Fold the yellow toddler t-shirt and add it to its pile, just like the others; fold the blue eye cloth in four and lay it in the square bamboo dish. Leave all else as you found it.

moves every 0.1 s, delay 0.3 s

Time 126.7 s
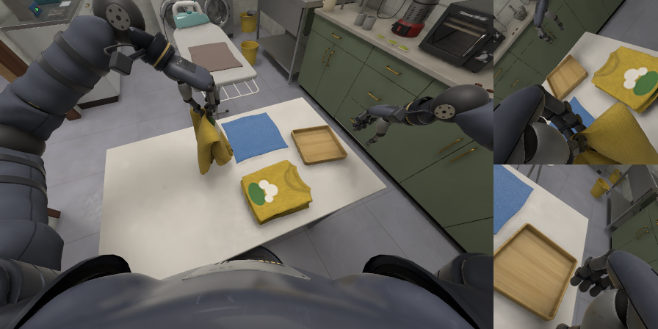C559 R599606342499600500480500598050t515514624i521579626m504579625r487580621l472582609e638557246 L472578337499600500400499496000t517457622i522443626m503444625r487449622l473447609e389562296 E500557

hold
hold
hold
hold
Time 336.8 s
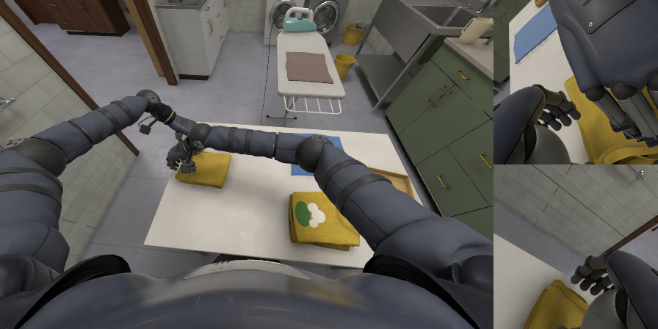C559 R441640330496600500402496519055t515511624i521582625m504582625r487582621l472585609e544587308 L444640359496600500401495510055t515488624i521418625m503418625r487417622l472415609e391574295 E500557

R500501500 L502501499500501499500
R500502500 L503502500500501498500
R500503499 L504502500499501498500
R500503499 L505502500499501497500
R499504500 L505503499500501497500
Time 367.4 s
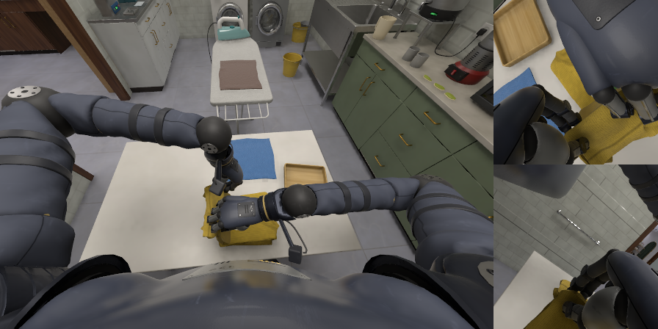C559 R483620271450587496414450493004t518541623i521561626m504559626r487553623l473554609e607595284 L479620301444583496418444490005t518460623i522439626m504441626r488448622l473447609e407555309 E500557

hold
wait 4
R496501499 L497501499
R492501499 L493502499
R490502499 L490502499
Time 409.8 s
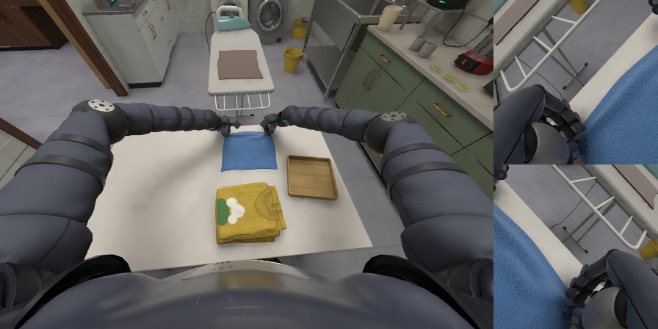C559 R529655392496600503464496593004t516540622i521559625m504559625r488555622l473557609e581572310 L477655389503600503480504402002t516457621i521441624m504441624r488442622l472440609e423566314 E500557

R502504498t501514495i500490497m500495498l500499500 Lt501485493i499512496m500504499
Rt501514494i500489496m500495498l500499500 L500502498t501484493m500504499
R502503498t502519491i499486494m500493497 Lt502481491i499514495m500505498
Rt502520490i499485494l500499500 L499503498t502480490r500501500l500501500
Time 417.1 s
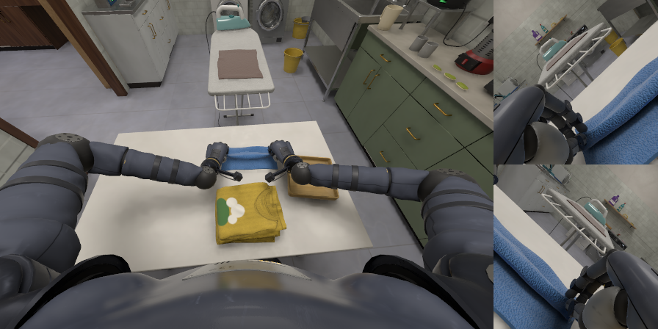C559 R529650354489589545471454584000t516545621i521557625m504555625r488550622l472553609e612589284 L477649353503589546484546412000t517455622i523441626m504445625r488449622l473447609e402578301 E500557

Rt502514494i500487495m501495498r499502500l500502500 Lt501485493i498514495m500504498r500498500l500498500
Rt500499500i500496498m500501500r499507500l500505500 Lt499500500i498505498m500498500r500494500l500495500
Rt499490503i500502500m500505501r500507500l500508500 Lt498510502i498499499m500495500r500493499l499492500
Rt499488503i499502500r500508500 Lt499512503i499499500m500495501r500493500l500493500
Rt499489502i500503500m500504500l500505500 Lt499512502m500496501
Rt500496501r500503500l500503500 Lt500505501m500499501l500498500
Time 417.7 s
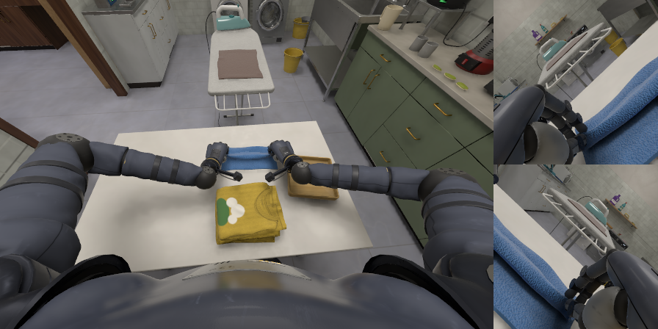C559 R529650354489589544471455584000t516544622i522558626m504555625r487553621l472555609e612588284 L477650353503589546484546412000t516456622i522441626m504445625r488446622l473445609e402578301 E500557

Lt500501500
Rt500498500i500503500m500503500r500503500l500504500 Lt500502500i500497500m500497500r500496500l500496500
Ll500497500
hold
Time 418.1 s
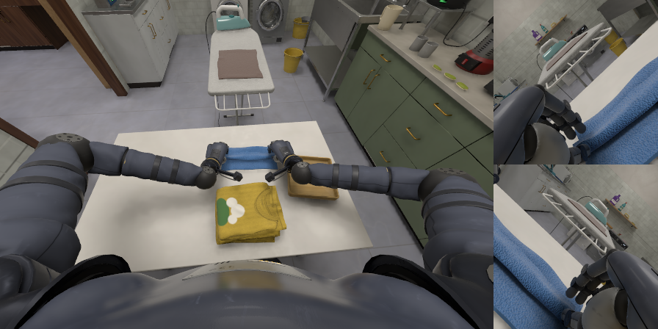C559 R529650354489589544471455584014t515532625i521560625m504560625r487561621l472562609e612588284 L477650353503589546484546412014t515468625i521440626m504439626r488440622l473437609e402578301 E500557

hold
Rt500497500i500503500m500503500r500503500l500503500 Lt500502500i500497500m500497500r500497500l500497500
Lt500503500
hold
Rr500501500
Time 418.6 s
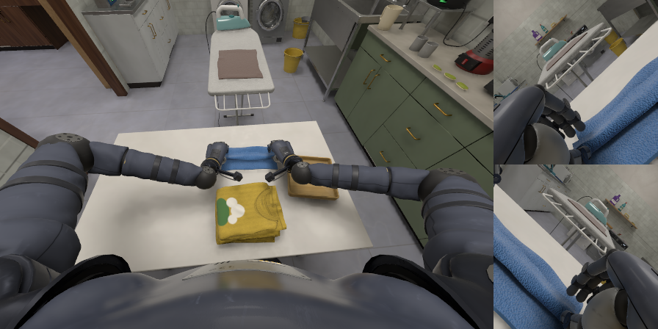C559 R529650354489589544471455584019t515530625i521563625m504563625r487564621l472566609e612588284 L477650353503589546484546412019t515470625i521437626m504436626r488436622l472434609e402578301 E500557

Rt501499500i500501500m500501500r500501500l500501500 Li500499500m500499500r500499500l500499500
R500498500499500500500r500501500 L500498500499500500500
R500496499497500500500t500498500i500502500m500502500r500502500l500502500 L500496499497500500500t500502500i500498500m500498500r500498500l500498500
R500494499496499499500 L500494499496501500500l500498500
R499493500495499499500t500497500i500503500m500503500r500503500l500503500 L500493499495501500500t500503500i500497500m500498500r500498500l500497500
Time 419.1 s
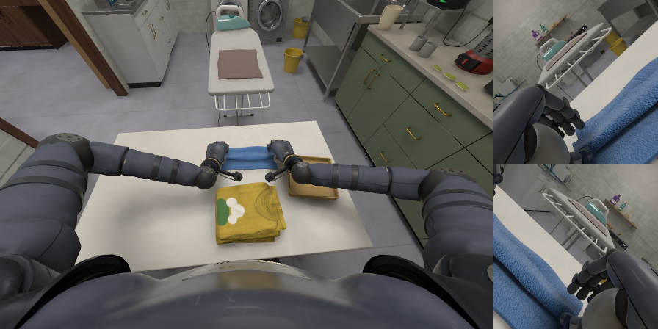C559 R529650354489589544471455584024t515527625i521566625m504566625r487567622l472569609e612588284 L477650353503589546484545412024t515473625i521434626m504433626r488433622l472431609e402578301 E500557

R500492500494500499500 L501492500494500499500m500498500r500498500
R500492500493500499500t500497500i500503500m500503500r500503500l500503500e500484508 L501492501493500499500t501503500i500497500m500497500r500498500l500497500e498485504
R500492500493499499500 L500492500492501500500r500498500
R499492501492499499500t500497500i500503500m500503500r500503500l500503500 L500492500492501500500t500503500i500498500m500498500r500498500l500497500
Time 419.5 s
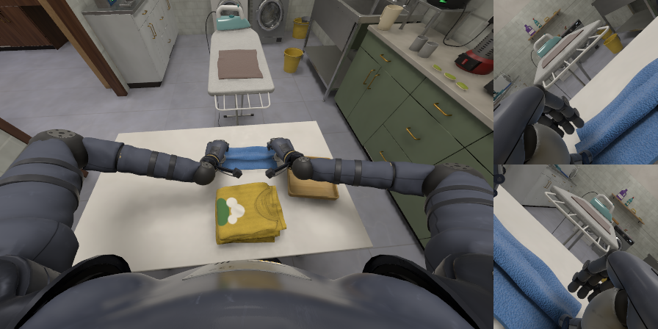C559 R529647354490592538470460587030t515525625i521569625m504569625r487570622l472572609e612585285 L477647352504592540484540410029t514475625i521431626m504431626r488430622l472429609e401575302 E500557

R499494500491499499500t500497500i500503500m500503500r500503500l500503500 L500494501492501500500t500503500i500497500m500497500r500497500l500497500
R499495501491499499500t500497500i500503500m500503500r500503500l500503500 L501495501491501499500r500497500
R499497502489499499500t500497500i500502500m500502500r500502500l500503500 L500497502488501499500t500503500i500497500m500497500r500497500l500497500
R499498504486499499500t500497500i500503500m500503500r500503500l500503500 L500499503485501499500r500497500
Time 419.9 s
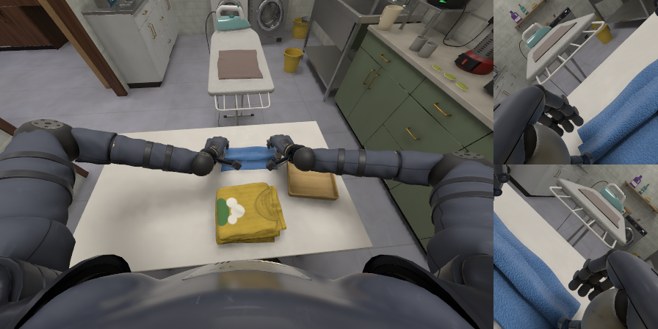C559 R529644354491596528468471590036t515522625i521572625m504572625r487573622l472575609e612579289 L477644352504596529483529406035t515478625i521428626m504428626r488428622l472425609e400569303 E500557

R499499505484499498500 L500499505484501499500t500503500i500497500m500497500l500497500
R499500506483499498500t500497500i500503500m500503500r500503500l500502500e486475518 L501499506483501499500t500503500r500498500e508479508
R498500507483499498500 L500499507483501499500i500498500m500498500r500498500l500498500e512478509
R498499509483499498500t500497500i500502500m500502500r500502500l500503500 L500499508483501499500t500503500i500497500m500498500r500497500l500498500
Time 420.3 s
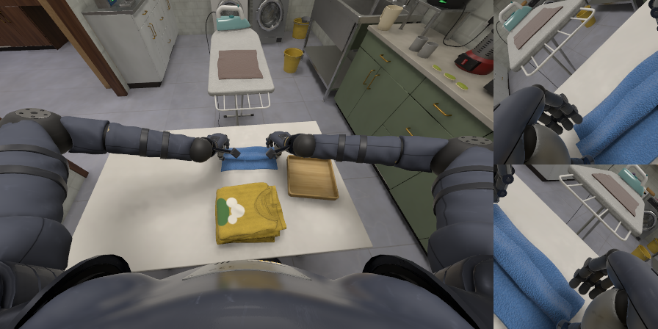C559 R529643354492599510467488593043t515518625i521576625m504576625r487576622l472579609e611573293 L478644353506599510482511402042t515481625i521425626m504425626r488424622l472422609e400563304 E500557

R498499509483499498500 L500500508484501499500m500498500l500498500
R498500509484500498500t500498500i500502500m500502500r500502500l501502500 L501500508485500499500t500503500i500497500m500497500r500497500l500497500
R497500508486500498500 L501500509485500499500
R497500508487499499500t501498500i500502500m500502500r500502500l500501500 L501500509486501499500t500502500r500498500
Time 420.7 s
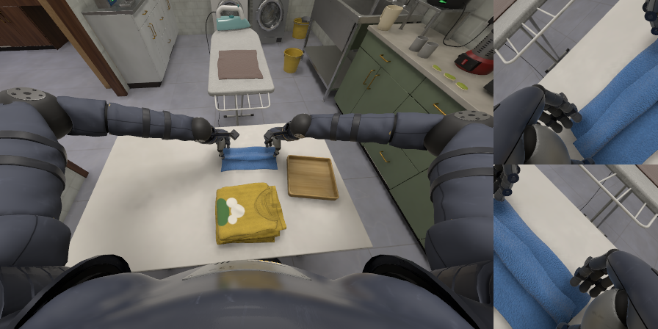C559 R528644356495599485465513593048t515515625i521578625m504579625r487579622l472581609e604563300 L478644355507599485480487403048t515485625i521422626m504422626r488421622l472419610e404555307 E500557

R498500508488499499500l500501500 L501500508488501499500
R499501507489499499500t500498500i500502500r500502500l500502500 L501500506490501499500i500499500m500499500r500499500l500499500
R499500506491499499500m500501500l500501500 L500500505491500499500
R498500504493500499500 L500501504493500500500
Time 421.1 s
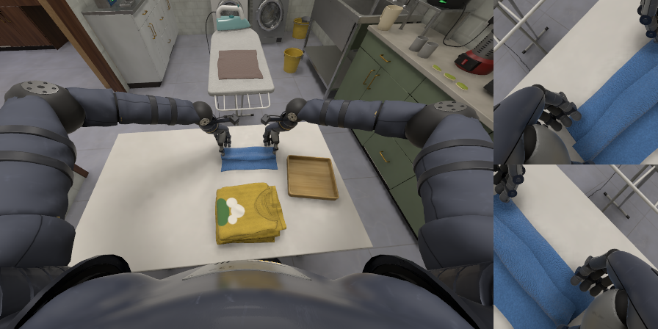C559 R527644359497593464464533588052t515513625i521580625m504581625r487581622l473583609e596562306 L478644358508593465479467408053t515487625i521419626m504419626r488419622l472417610e410554310 E500557

R499500502 L500500503496500500500
hold
R501500500
hold
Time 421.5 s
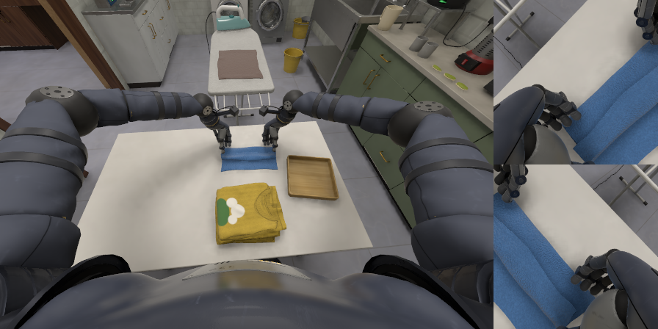C559 R527643361499588453464544583055t515512625i521582625m504582625r487582622l472584609e589564309 L479643360508588454478456413054t515488625i521419626m504419626r488418622l472416610e414557311 E500557

hold
R500501499 L500501499
R499502498500500499500 L501502498500500501500
R500503497500501498500 L501503497500499501500
R499503497 L502503496500499502500
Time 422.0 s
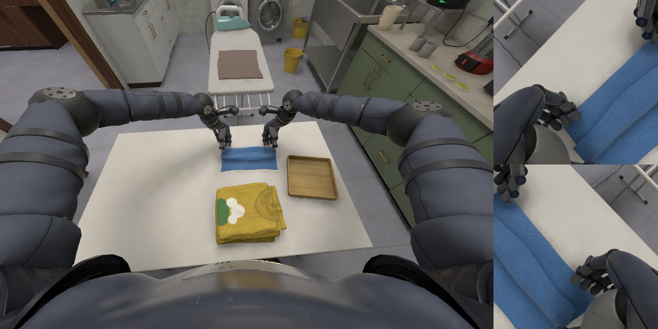C559 R527643361499588453465544583055t515512625i521582625m504582625r487582622l472584609e589565309 L479643360509588453479456413054t515488625i521419626m504419626r488418622l472416610e414558312 E500557

R500504496500501498500 L501504496500499502500e504497502
R499504496500501498500 L501505496500499502500e506496503
R499504496500501498500 L501505496500499502500e503498501
R499505496500501497500 L501504496500499503500
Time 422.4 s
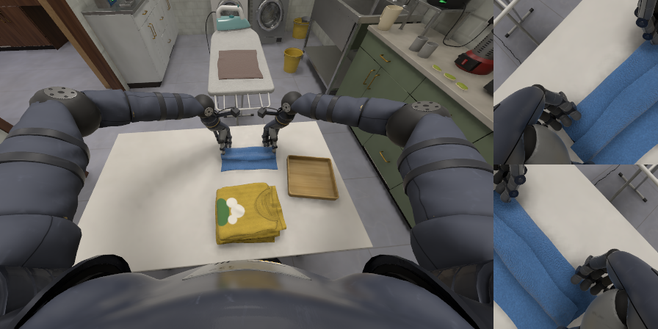C559 R527645360500588453466544583055t515512625i521582625m504582625r487582622l472584609e589565309 L479645359507588453480456413054t515488625i521419626m504419626r488418622l472416610e414557312 E500557

R500506496 L501505496
R500505497500501499500 L501505497500499501500
R500506497 L501506496
R500506497 L501506496
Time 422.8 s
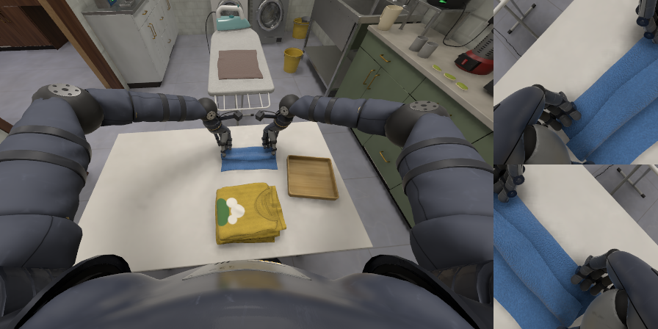C559 R526647359502588453469546583055t515512625i521582625m504582625r487582622l472584609e588565309 L479647357505588453483455412054t515488625i521419626m504419626r488418622l472416610e416556312 E500557

R500504496 L500504496
R500502496e500496501 L499502496
R500501495e503496499 L499501496
R501500495 L500500495
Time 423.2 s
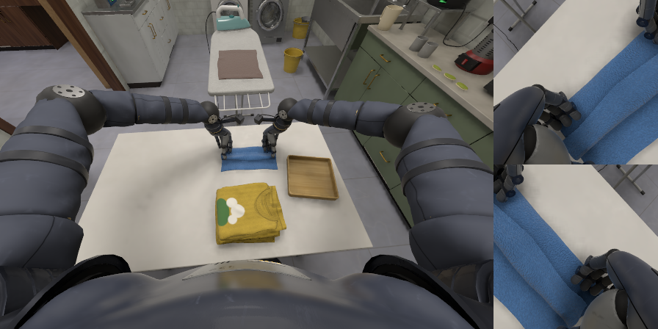C559 R526649357503588453470546584055t515512625i521582625m504582625r487582622l472584609e588566309 L480649355505588453484455412054t515488625i521419626m504419626r488418622l472416610e417557313 E500557

R501500494 L500500494
R501500494m501500500 L500500494m501499500
R501500494 L500500494m501499499
R500500494 L501500494
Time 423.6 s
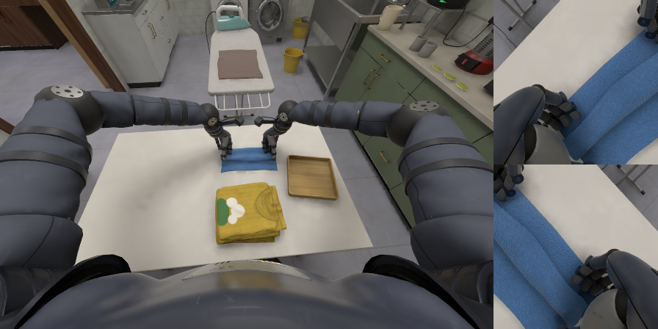C559 R527650356503588453470546584055t515512625i521582625m504582625r487582622l472584609e589564309 L480649354505588454484455412054t515488625i521419626m504419626r488418622l472416610e416557312 E500557

R500500494 L500500494
R500500494 L500499494
R500499493 L500499494
R501499493m500501500 L500500494
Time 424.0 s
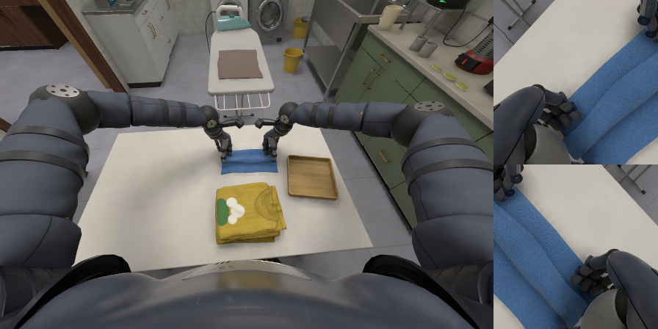C559 R527649353503588453470546584055t515512625i521582625m504582625r487582622l472584609e590564308 L480649351505588454484455412054t515488625i521419626m504418625r488418622l472416610e415556312 E500557

R501500494 L501500495
R500500495 L501500495
R500500496 L500500496m499500501
R500500497 L500500497
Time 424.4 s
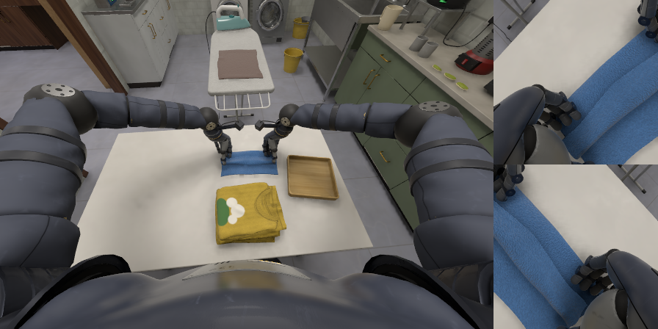C559 R527649350503588453470546584055t515512625i521582625m504582625r487582622l472584609e592563307 L480649349505588454484455412054t515488625i521419626m505418625r488418622l472416610e414556311 E500557

R500500498m500499500 L500499498
Lm500501500
hold
hold
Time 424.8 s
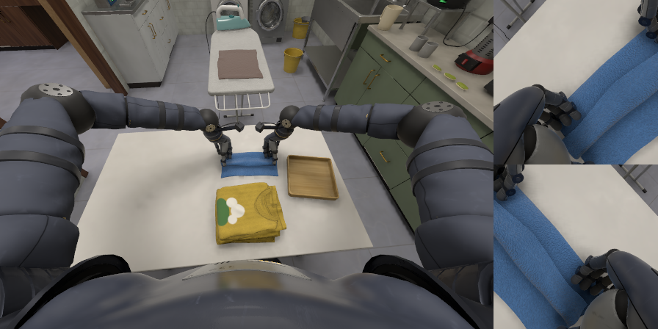C559 R527649348503588453470546584056t515512625i521582625m504582625r487583622l472584609e593563307 L480649347505588454484455412054t515488625i521419626m504418625r488418622l472416610e413556311 E500557

R500498500501500500500t500501500i500499500r500499500l500499500 L500499500r500501500
R500497500r500497500l500497500 L500498500t500499500r500503500l500503500
R500496500t500505500i500497500m500499500r500494500l500494500 L500496500t501495499i499503499m500502499r500506500l500506500e500493500
R500495501t500503500i500497500m500497500r500498500l500498500 L500495501501500500500t500497500m500503500r500502500l500502500e500493500
R500494501501499501500t500505499i500497500m500498500r500496500l500497500 L500494501t500495500i500503500m500502500r500504500l500504500
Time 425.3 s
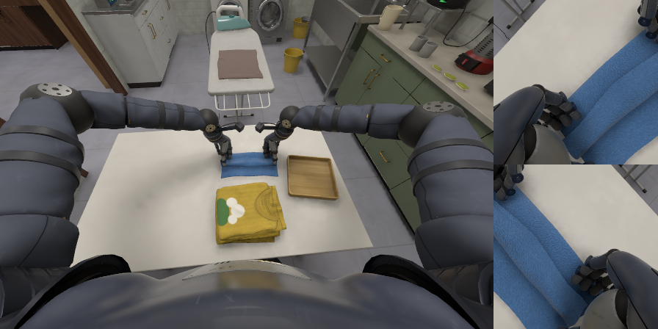C559 R527649348503588453470545584055t515512625i521582625m504582625r487582622l472584609e593563307 L480649347505588453484455412054t515488625i521419626m504418625r488418622l472416610e413555311 E500557

R500494501t500502500i500497500m500497500r500499500l500500499 L500494501501501500500t500499500i500502500m500503500r500501500l501500500
R500495502501500501500t500503500m500499500 L501495502501501499500t500497500m500501500r500504500l500504500
R500495503501500500500t500508499i500496500m500498500r500499500l500499500 L501496502501500499500t500493499i500504500m500502500r500501500l500501500
R500496503502500500500t500501500i500499500m499500500 L500497502502500500500t500499500i500501500m500501500
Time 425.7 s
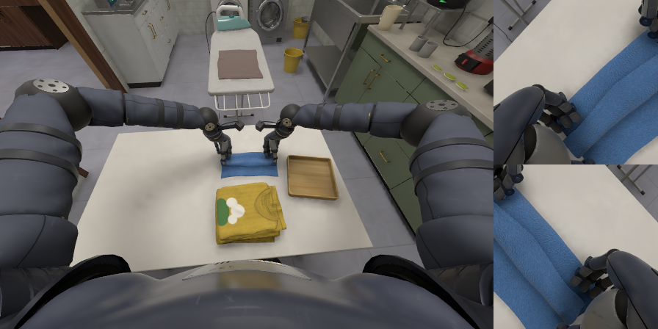C559 R527647349502589454469544584048t515516624i521579625m504579625r487578622l472580609e594562307 L480647347505589454484455412047t515484624i521422625m504421625r488422622l472420610e413553311 E500557

R499498502502499501500t500507499i500496500m500497500r500495500l500495500 L499498503503501500500t500494499i500504500m500503500r500503500l500503500
R500500503504499501500t500501500m500497500r500497500l500496500 L499499504504501500500t500499500m500503500l500502500
R499500504506500501500t500503500i500495500m500491500r500495500l500495500 L500500505506500500500t500497500i500504500m500505500r500505500l500504500
R499500505507500501500t500502501i500495500m500495500r500495500l500495500e501496500 L501500506507500501500t500498501i500504500m500505500r500505500l500504500
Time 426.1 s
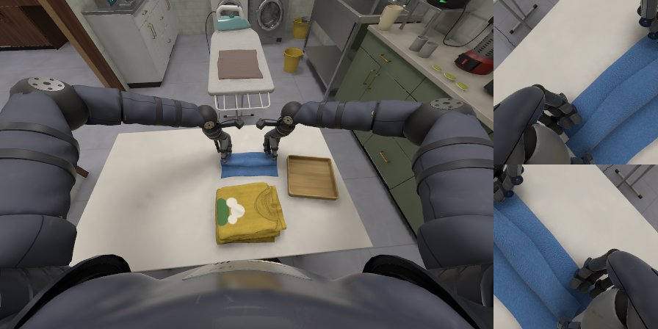C559 R527645350502590456469543585040t515522624i521575625m504578625r487576622l472578609e595561306 L480645348505590456483457411040t515479624i521425625m504423625r488425622l472423610e412552311 E500557

R499501506507500501500i500495500m500493500r500495500l500495500 L501501507507500501500i500504500m500508500r500505500l500504500
R499502507508500501500t500503500i500495500m500495500r500495500l500495500 L501502508508500500500t500497500i500504500m500505500r500505500l500505500
R500503507508499501500t500505500i500495500m500492500r500495500l500495500 L501503508508501500500t500492500i500508500m500508500r500505500l500505500
R500503506508499501500t500505500i500495500m500495500r500495500l500495500 L500502508507501501500t500495500i500509500m500505500r500505500l500506500
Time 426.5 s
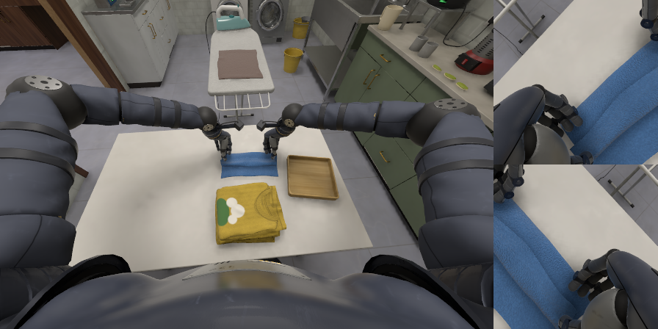C559 R527645352501593463468535588031t515524624i521570625m504570625r487570622l472572609e596561306 L480645351504593463483465408032t515476624i521429625m504428625r488430622l472427610e412552311 E500557

R500503505507500501500t500504500i500495500m500495500r500495500l500495500 L500503506507500501500t500496500i500505500m500505500r500506500l501506500
R500503503507500500500t500504500i500495500m500495500r500495500l500495500 L501503504507500500500t500496500i500505500m500505500r500506500l501506500
R499503501507500500500t500505500i500495500m500495500r500495500l500495500 L501503502507500500500t500495500i500505500m500505500r500505500l500506500e499502500
R499504500505500501500t500505500i500495500m500496500r500496500 L500504500506500500500t500495500m500505500
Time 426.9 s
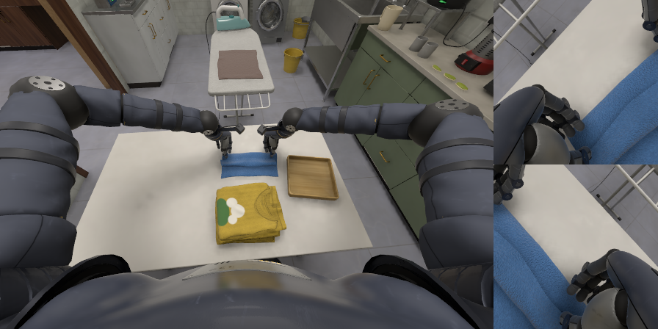C559 R526647355500597474466524591019t515529625i521564625m504563625r487564622l472565609e597561305 L480647355503596474482475405018t515470625i521437625m504437625r488437622l472434610e413552311 E500557

R500504500503500501500t500505500i500497500 L500504499504500500500t500497499i500502500m500501500
R500504500503500500500t500506498i500497499m500498499 L500505499502500500500t500492497i500504498m500502499
R500506499503500500500t499502500i500499500m500499500 L500505500502500500500t499498500i500501500m500501500
R500506499502500500500 L500506500502500501500t500498500i500501500m500501500
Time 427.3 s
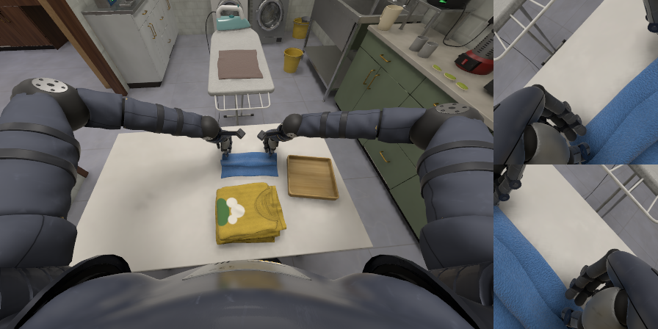C559 R526648357499599483466516593008t515535625i521557626m504557625r487558622l472559609e598563304 L480648356503599484482484403007t515465625i521443625m504443625r488443622l472441610e412553311 E500557

R500506500502500500500i500501500 L500506499502500501500t501495498i500503499m500502499
R500505500502500500500 L500506499502500500500t500501500i500499500m500500501
R500506499502500500500 L500506500502500500500m500499501
R500505499 L500505500502500500500t499503502i500498501
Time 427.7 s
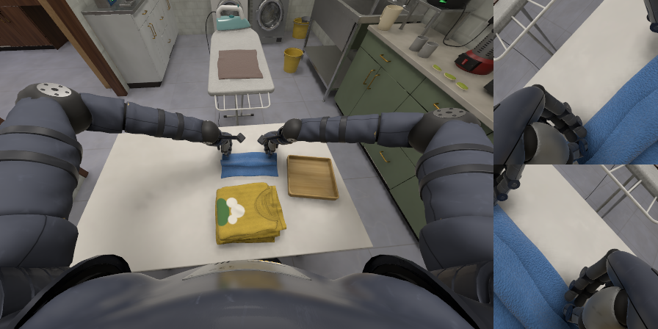C559 R526650356499599487466512593002t515538624i521555625m504556625r487557622l472559609e599565304 L480650356503599487482487402001t515461624i521445625m504444625r488443622l472442610e412555311 E500557

R500505499501500501500e500500500 L500504499502500500500t500502501
R500504500502500501500e500501500 L500504499
R500503500 L500504500501500500500
Rm500501500 Lm500500499
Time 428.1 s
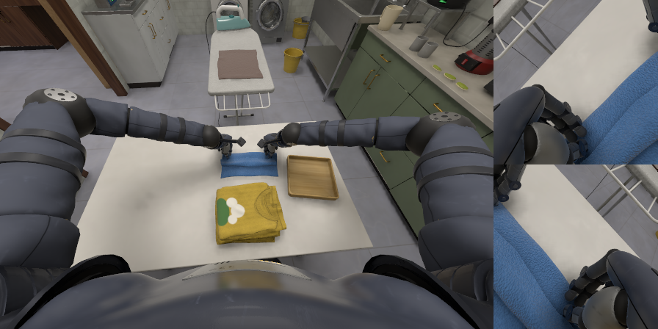C559 R526653356499599489466510594003t515538625i521556625m504556625r487557622l472559609e599567303 L481653356502599490482490402002t515462624i521444625m504444626r488443622l472442610e412558311 E500557

Rt501500500
Ri500500501
Lm500499501
Lt500499500i501499500
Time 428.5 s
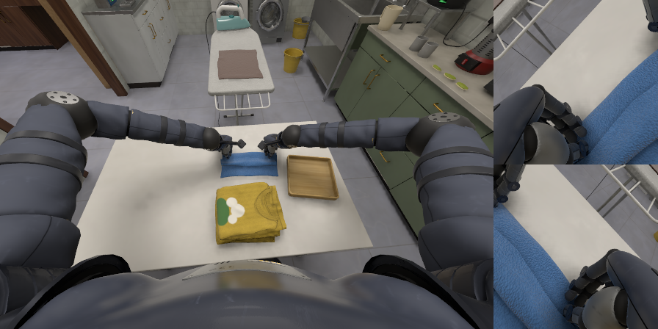C559 R526654357498600491466508594003t515538625i521556625m504555625r487557622l472559609e599567304 L481654356502600491482492402003t515463624i521445625m504445624r488444622l472442610e412559311 E500557

R500502500498500499500 L500502500498500500500
R500502501497500499500t500497500i500503500m499504501r500502500l500502500 L500502500497500500500t500502500i500496500m500497501r500497500l500498500e504496502
R500502500t500496500i500504500 L500502499t500503500i500495501m500496501
R501502498501500500500t500495500i500505500m499506501r500503500l500503500 L499502497500500500500t500505500i500493501m500494501r500496500l500496500
R502502496t500494500i500507500m500507501r500503500l500503500 L499502496501500500500t500506500i500493501m500493501r500497500l500496500
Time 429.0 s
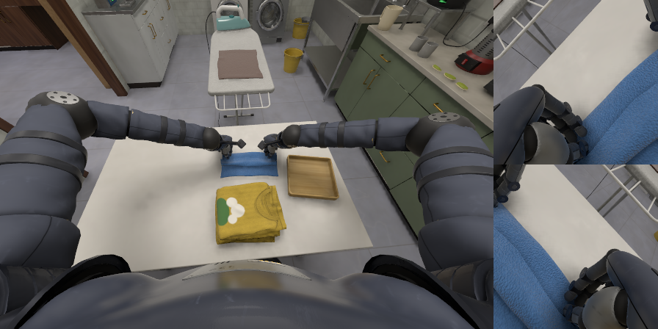C559 R526654357499599490466509594002t515538624i521555626m504556625r487557622l472559609e598567304 L480654356502600491482491402003t515462624i521445625m504444625r488444622l472442610e412559311 E500557

R502502496501500500500t500493500i500508500m500508501r500504500l500504500 L499502496501500500500t500507500i500492500m500492501r500496500l500496500
R501502497t501492500i500508500m500508501r500504500l500504500 L499502497t500507500i500492500m500492501r500496500l500496500
R501502498501500500500t501491499i500508500m500509500r500505500l500505500 L499502497501500500500t501508500i500490500m500491501r500495500l500496500
R501501498t500492499i500508500m500509500 L500502497i500491501m500491501l500496500
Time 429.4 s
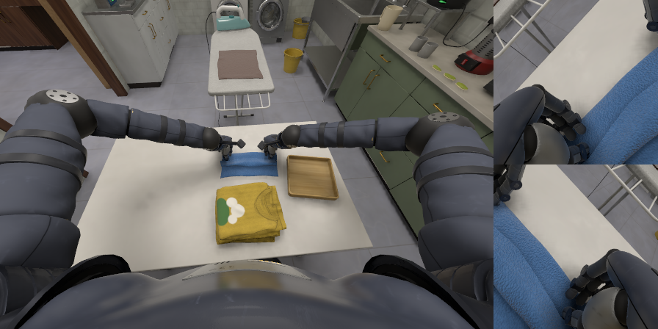C559 R526654356499599490466509594011t515534624i521560625m503560625r487560622l472562609e599567304 L480654355503599490482491402011t515466624i521440625m504440625r488440622l472438610e412558311 E500557

R501501497t500492499i500509500m501510500r500505500l500505500 L500502497t500507501i500491501m500490501r500495500l500495500
R501501497t500494500m501507501 L499502498
R501502498500500500500i500506500m500505501r501500500l501500500 L499502497t500503500i500492500m500491500r500495500l500495500
R501502498t500502501i500501501m500501501r501500500l501500500 L499502497500500501500m500493501r500497500
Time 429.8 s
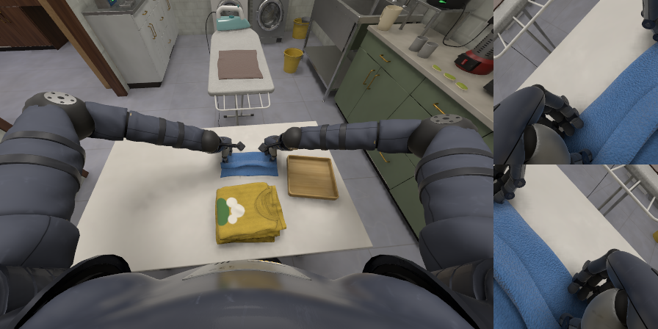C559 R527654355499600491466508594028t516525623i521568625m504568624r487566622l472568609e600567303 L480654354503600492482493402027t516475624i521432625m504433625r488434622l472432610e411559311 E500557

R501501497501500500500t500510500i500496500m500498500 L499503497t500503500i500493500m500492501r500496500l500496499
R502502497t500515498i500493499m500496499r500501500l500501500 L499503497501500500500t500502500
R502502497t500511498i500495499m500497499 L499502497t500504500i499494500m500493501r500496500l500495500
R501501497500500500500t500502500i500499500m500501500r499502500l500502500 L499502497t500504500r500497500
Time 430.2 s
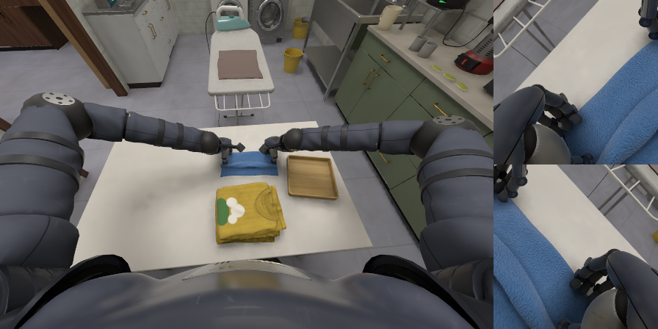C559 R527654354499600492466507594039t516520623i521574625m504574625r488568622l473570609e601568302 L480654353502600492482493402039t515479624i521424625m504425625r488428622l472427610e410559310 E500557

R501501497501500500500t500491502i500504501m500503501r500505500l500505500 L499503497500500500500t500506500i500495500m500493500r500495500l501495500
R501501497t499483502i500509501m500508501r500510500l500509500 L499503497t500504500
R501501497t499488501i500505501m500503501r500505500l500505500 L499502496t500505500i500495500m500493500r500495500l500496500
R501501498500500500500t499484501i500510501m500509501r500508500l500508500 L499502497500500501500t500505500
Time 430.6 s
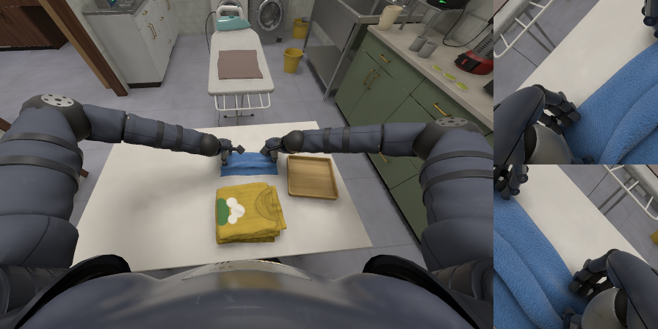C559 R528654352499600493466506594022t516533622i521569624m504571624r488569622l473571609e602568301 L480654352502600494482494402047t515482624i520419625m504420625r488424622l472421609e409560310 E500557

R501502498t500490500i500506500m500505501r500502500l500503500 L499503497t500507500i500495500m500494501r500496500l500496500
R501502497500500500500t500486500i500512500m499511501r500507500l500505500 L500503497500500500500t500506500l500497500
R502502497t500492500i500508500m499508501r500503500 L499502496t500508500i500495500m500494501r500496500l501498500
R501502498501500500500t500490499i500511499m500512500r500506500l500507500 L499502496500500500500
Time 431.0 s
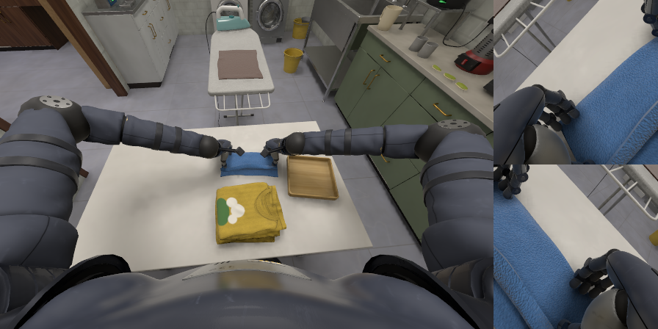C559 R528654351499600494466505594045t515517624i521576626m504576625r488578622l473580609e603569300 L479654350502600495482495402057t515487624i521415625m504415624r488418622l472417609e409560309 E500557

R501502498i500510499m500511499r500506500l500507499 L499503497t500507499i500495500m500494500r500495500l500495499
R501502498t500497500i500509499m500511499r500506500 L500503497t500502500i500497500
R501502498t500499500i500508499m500510499r500506500l500503499 L500502497500500500500t500503500i500496500m500494500r500495500l500494499
R501502498500500500500t500501501 L499502497l500497499
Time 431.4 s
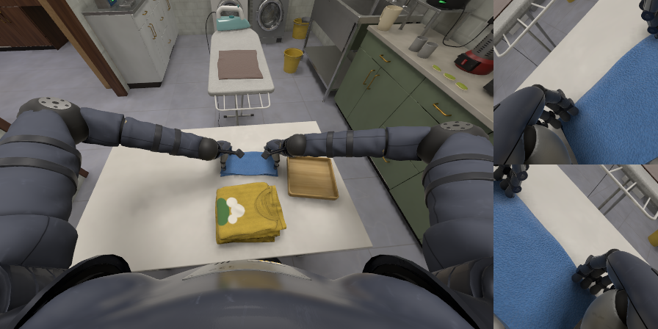C559 R528654350498600496466504594067t515504624i521587625m504586625r488584622l472586609e604569300 L479654349502600496482497402070t515495624i521410625m504410625r487414622l473414609e408561309 E500557

R502501498t500498500i501505500m500506500r500505500l499507498 L499502497t500505500i500495500m500494500r500495500l500497499e502498501
R502501497 L499502497
R501501497500500500500t501495500i500503500m500505501r500504500l500505498 L499502497t500506500i500495500m499494500r500495500l499495498
R501501498m500503501 L499502497500500500500t500502500
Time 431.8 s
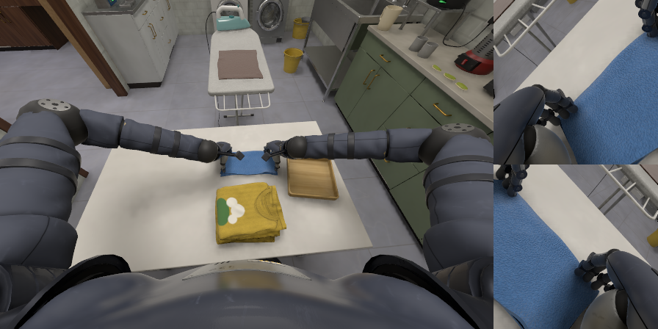C559 R529654349498600496466503594081t515501624i521597624m504597624r488592622l473591608e605570299 L479654348502600497482498402078t515498624i521406625m504405625r487409622l473407608e407561308 E500557

R501501498t500496500i500502500m500503500r500504500l500505498 L499502497t500503500i501496499m499494500r500495500l500496498
R501501498500500500500i500501501m500502500 L499502497t500501500i501497500
R501502498t500496500i500502500m500503500r500505500l500504498 L499502497t500503500i501496500m500495501r500496500l500496498
R501501497i500501500 L499502497i500498500
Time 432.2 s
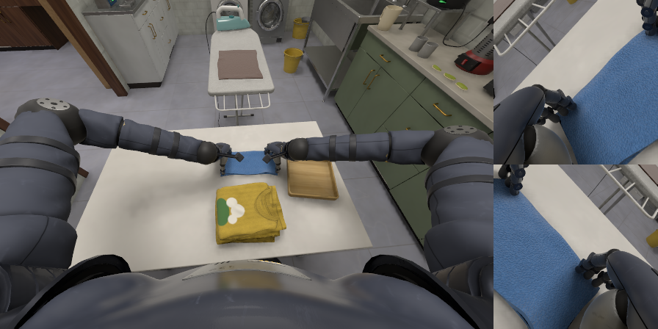C559 R529654347498600497466502594090t515497624i521602624m504602625r488597622l472597606e606570298 L479654346502600498482498402090t515504624i521400625m504399625r487403622l472404606e407561308 E500557

R501501497500500500500t500496499i500502499m500503500r500504500l500504498 L499502497t500504499i500497498m500496500r500496500l500495497
R501501497i500502499m499502501r500503500 L500502497500500501500
R501501498i500500499 L500502497i500498499m500499500
Rt500499500i500497501m500499501
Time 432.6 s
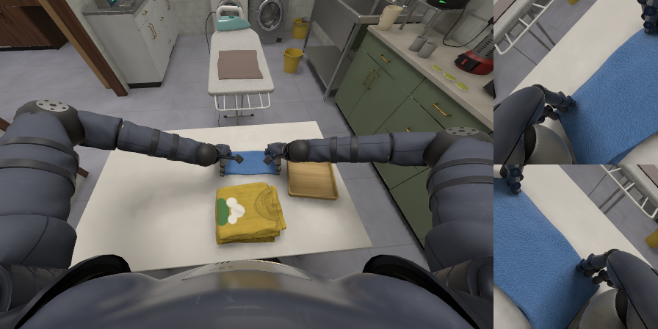C559 R530654346498600497466502594096t515492624i521605624m504606625r487602622l472601604e607570297 L478654345502600498482498402096t515507624i521396625m504394625r487398622l472400605e406561308 E500557

Ri500498502m500498501 Lm500502500
Rm500497500 L500502499m500503500
Rm500496501
Rm500496500 Li500497499m500504501
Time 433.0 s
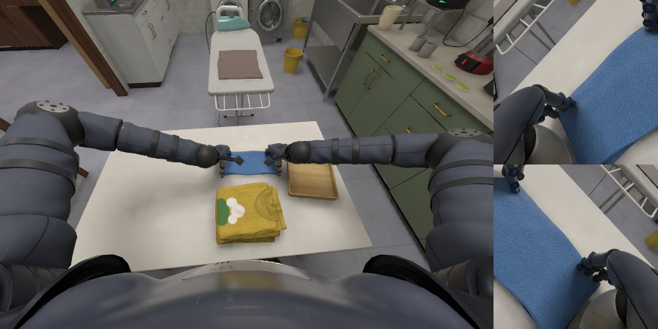C559 R530654345498600498466501594096t515490623i521605623m504608625r487605622l472603603e608571296 L478654344502600499482499402096t515510623i521396625m504391625r487396622l473400605e406562308 E500557

Ri500499500m500496501 Lm500504501
Rm500496500 Lm500505501
R500500499m500496501 L500501499m500505501
R500498499 L500499499m500505501
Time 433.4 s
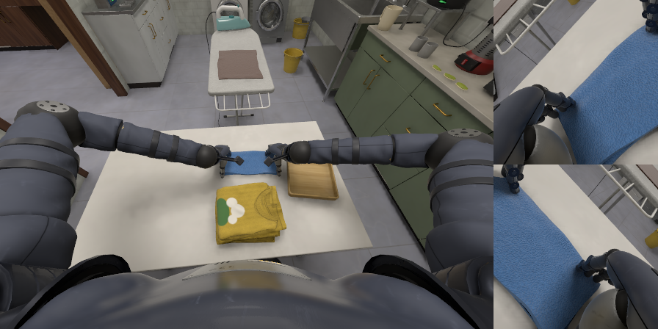C559 R530654345498600498466501594096t515490624i521604625m504606625r487605622l472603603e608571296 L478654344502600499482499402096t515510623i521395625m504393625r487396622l473400605e406562308 E500557

R500497500 L499498500i500499500m500505501
R500496500500499500500m500497500r500499500 L499497500i499500500
R500494500 L500496500i500501500
R499493500t500501500m500500499 L500495500i500502500
R500493501500499500500m500502499 L500494500i500501500m501500500
